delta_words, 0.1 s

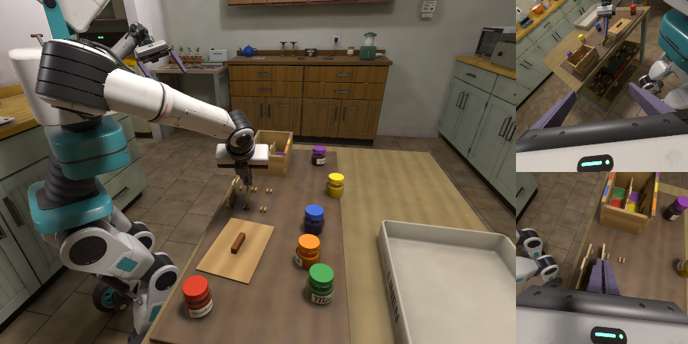R -40 421 719, 4 83 56, 100 0 -8, 3. L -372 206 1214, 55 65 -52, -80 22 -56, 128. Base. Camera 503, -1 48 88, 100 2 0

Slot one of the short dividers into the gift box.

R up 4 near 4 tipaway 1 close 3 L right 0 B500500500
